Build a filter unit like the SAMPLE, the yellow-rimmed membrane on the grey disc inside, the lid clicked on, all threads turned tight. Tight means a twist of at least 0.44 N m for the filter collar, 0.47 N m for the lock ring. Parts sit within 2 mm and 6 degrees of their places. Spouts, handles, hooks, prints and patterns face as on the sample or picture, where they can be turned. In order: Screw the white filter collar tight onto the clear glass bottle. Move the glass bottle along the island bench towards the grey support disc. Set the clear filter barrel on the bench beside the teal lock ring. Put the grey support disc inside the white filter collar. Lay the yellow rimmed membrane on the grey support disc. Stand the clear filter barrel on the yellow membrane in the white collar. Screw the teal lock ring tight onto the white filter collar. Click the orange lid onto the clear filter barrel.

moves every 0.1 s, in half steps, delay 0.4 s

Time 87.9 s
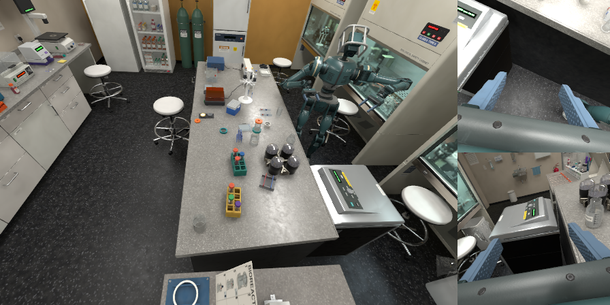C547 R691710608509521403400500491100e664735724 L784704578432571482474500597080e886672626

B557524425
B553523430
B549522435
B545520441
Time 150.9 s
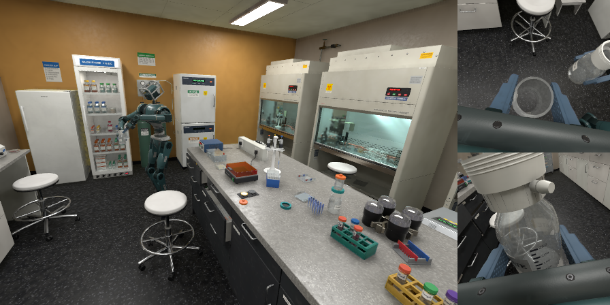C516 R206646814540524411409501459069e159611930 L233615781432573499499500600046e346574784

B539498518
B542498519
B546498521
B549497523
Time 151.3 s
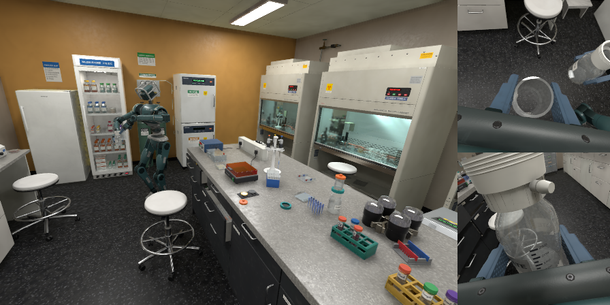C516 R200646800544524414411500455069e147611912 L229615768432573496494500600046e341574776

B552497525
B554497526
B557498527
B559498527
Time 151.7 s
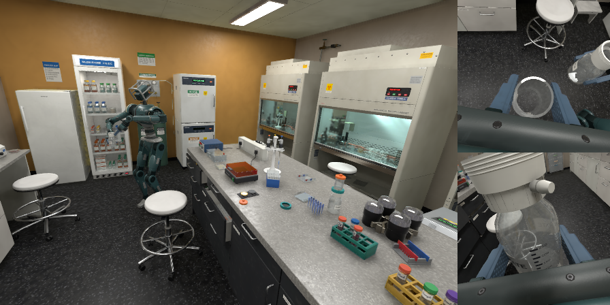C516 R194646783549524416413500450069e137611896 L224615753432573492489500599046e337574768

B562497528
B565497530
B566497531
B568497532
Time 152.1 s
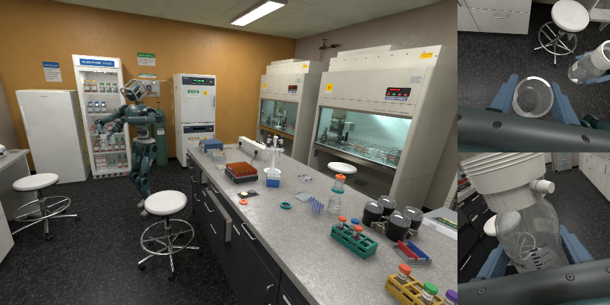C516 R187646758555524420418501443069e121611867 L220615731433573487481500598046e331574756

B569497533
B572497534
B572497533
B573497534
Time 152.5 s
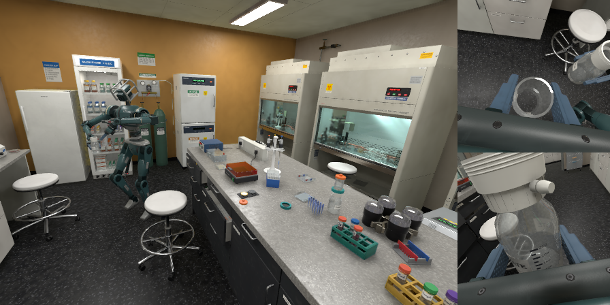C516 R182646729562524426423501436069e106611832 L217615704435573481472500596046e325574740

B574497535
B574497535
B574497534
B576497535
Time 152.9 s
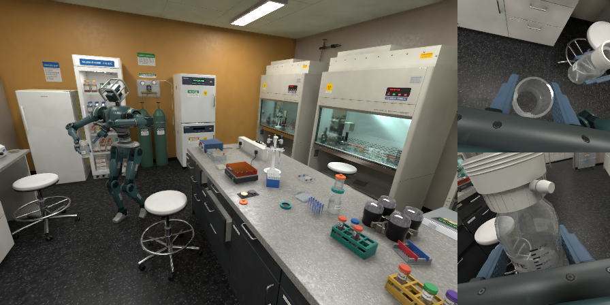C516 R179646696570524433430501428069e093611791 L216615675437573474462500592046e320574722

B575498535
B575498535
B574497535
B573497534
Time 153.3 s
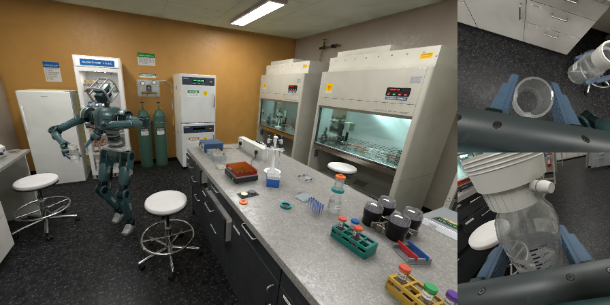C516 R179646662577524440438501421069e084611747 L219615646440573467452500588046e317574703

B573497534
B572497534
B570497533
B569497532
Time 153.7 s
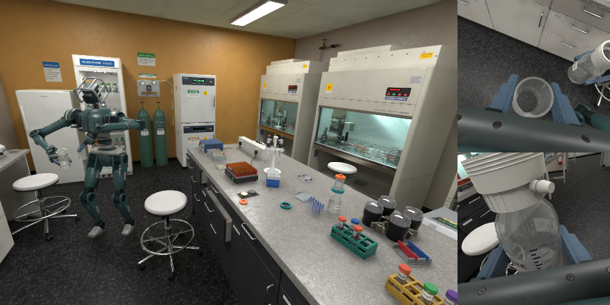C516 R184646628583524449447501415069e080611703 L225615616444573461443500582046e317574684

B566497531
B565497530
B563497529
B561497529
